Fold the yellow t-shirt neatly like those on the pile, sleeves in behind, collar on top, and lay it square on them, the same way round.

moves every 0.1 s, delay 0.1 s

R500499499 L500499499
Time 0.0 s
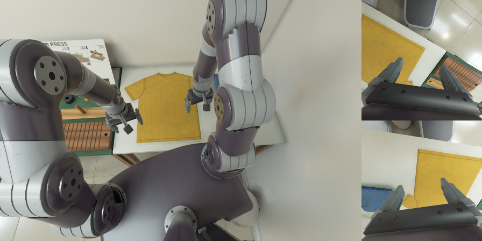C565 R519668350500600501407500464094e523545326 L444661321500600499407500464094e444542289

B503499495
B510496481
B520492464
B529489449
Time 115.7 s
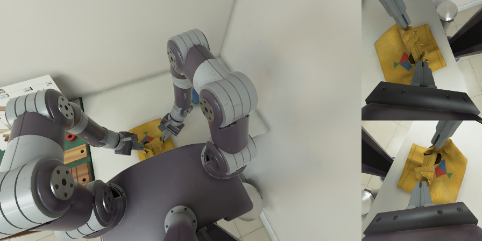C565 R479694318462588472418481554004e503574332 L453694305547588504482514403004e429574291

R505511490503491499500 L505511489502510503500
R505510491503492499500 L504510491502509503500
R504508492503492500500 L503509492501507502500
R503507492502493500500 L503507493501506502500
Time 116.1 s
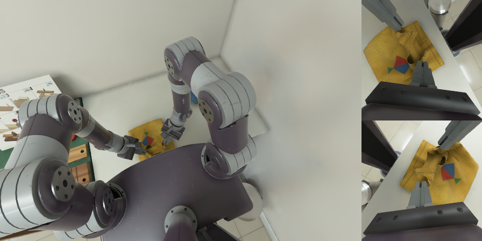C565 R481698315466589471412480544004e501577331 L454699301545590501471516406004e431578291

R503506494502495499500 L503506493501506502500
R503505495502496499500 L503505495501505502500
R502504495502496500500 L502504496501504501500
L501502497
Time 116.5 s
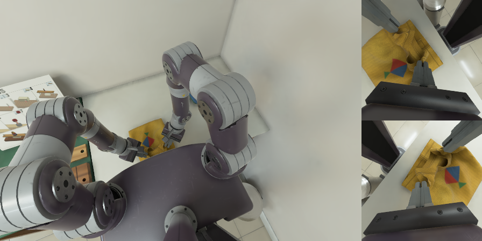C565 R481701313468591472409480537004e500579329 L455701299542591499464516408004e433580291

L501500498
hold
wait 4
R501501498501498499500 L501501498500502501500e501500504
R502503497501497499500 L502503496501503502500e502501505
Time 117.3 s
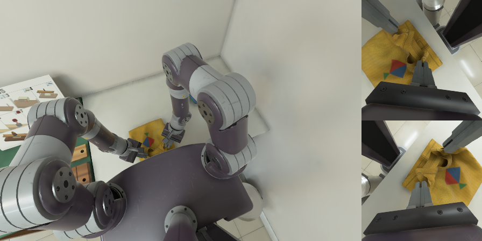C565 R481701313469591472409480536004e500580329 L455701299542591499463516408004e433580291

R503505496502496499500 L502505494501504503500e505502504
R503506494503495498500 L503506493501505504500e507504502
R503506493504493498500 L503507492501507504500
R503506494504492498500 L503507492502508504500
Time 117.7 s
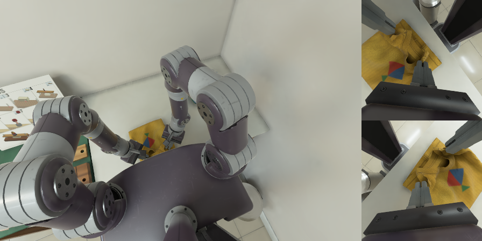C565 R482703311473592473406481529004e498581326 L456703297538593498456516411004e436581292

R504507494504492497500 L503507493502508504500
R504507494504493497500 L503508493501507505500e511504502
R503506495504493497500 L503507494500507505500
R503506496503493496500 L503506494500507505500
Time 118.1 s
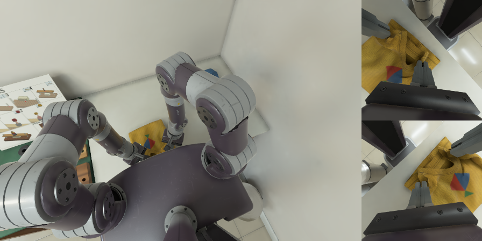C565 R484706309481595476403484516004e495582322 L458707294530595495444513418003e440583292

R503505496503494496500 L503505495500506505500
R502504497503495497500 L502505496500505504500
R502503497502496498500 L501504496500505503500e507502505
R502502498501497499500 L501502497500504502500e505501506
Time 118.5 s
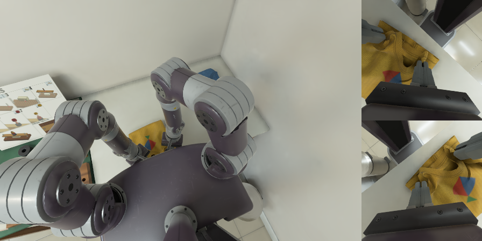C565 R484708308487597478401488508004e493583320 L458709292525597493438510422003e444584293

R501501499501498499500 L501501498
hold
R500499499
hold
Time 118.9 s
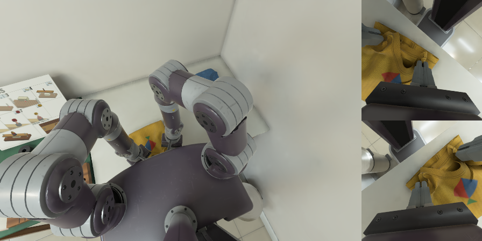C565 R485709307488597479401489506004e492584319 L458710292523597492436509424003e445584294

hold
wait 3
R501497498 L500497498
R502496498500500501500 L500495497
R502495498 L500494496
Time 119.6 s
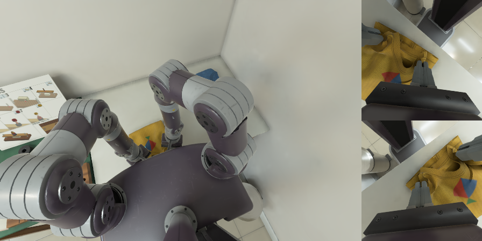C565 R485708307488597479401489506004e493583319 L458709291523597492436509424003e445583293

R503495498500500500540 L500494497500500500540e500495503
R503495499500500500540 L499495498500500500540
R503497501500500500540 L498497498500500500540
R504498501500500500522 L496498498500500500522
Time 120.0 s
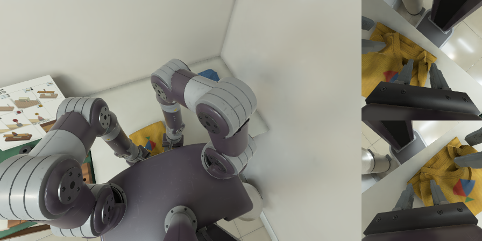C565 R486707307487597479401489506055e494582319 L458708291523597492436509424060e444583293

R504497500 L496497498
R504496501 L496496498
R503496501 L497495499
R502497501
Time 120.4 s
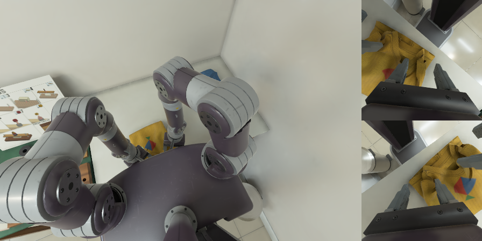C565 R488706308487597479401488506066e495581320 L456707290523597492436509424066e442581293

hold
L500500499
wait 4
R500500500
hold
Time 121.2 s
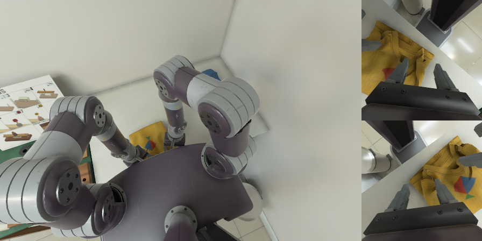C565 R488706308488597479401489506066e495581320 L456707290523597492436509424066e442581293

hold
hold
R500497499500498499506 L497498499499501501506
R500495500500496497516 L494496498499502503516
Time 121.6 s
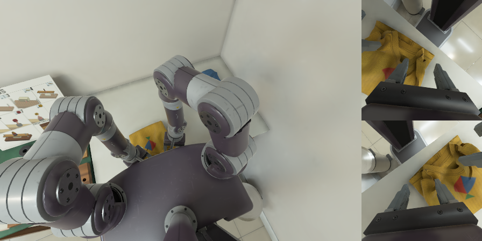C565 R487705308489597478401490504082e495581320 L455706290522597491435508424079e442581294

R500495500501495495500 L492496497498503504500
R500496500501494494508 L491497496497504504508
R501498500501494494500 L493499496497504504500
R501501500500495495500 L495501498498504503500
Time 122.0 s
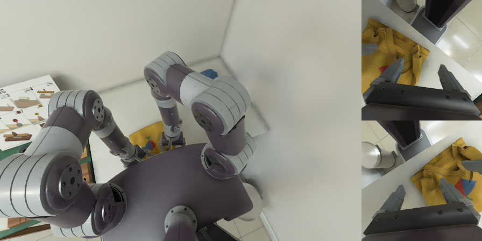C565 R488704308498598479400497497090e488579321 L452705289517598487431502427090e442579297

R501505499500497497500 L498505498498503502500
R501509499 L499508498499501501500
R501510499 L500509499
R501509498 L500508499
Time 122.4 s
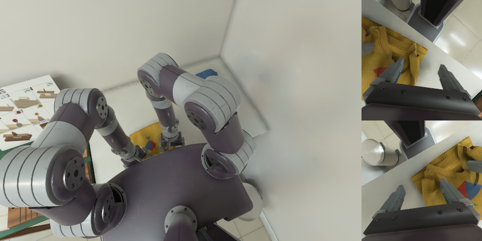C565 R488708308501598479400500494090e485582322 L451709289515598485430500429090e442582299

R501505498 L500505499
hold
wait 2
L501499499
hold
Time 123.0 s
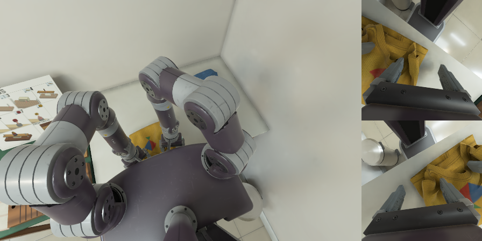C565 R488709308501598479400500494090e486584322 L451710289515598485430500429090e442584299

R500500499 L501500499
hold
R501501499 L500501499
hold
R500500499 L501501499
R500500499
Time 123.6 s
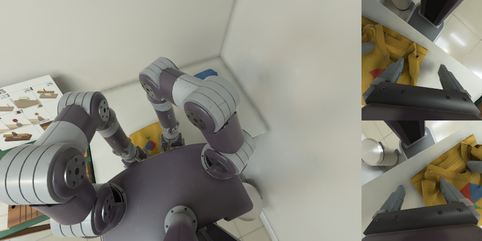C565 R488710308501598479400500494090e486584322 L451711289515598485430500429090e442585299

R501501499
R501501499 L500500499
L500501499
R500500499 L501501499
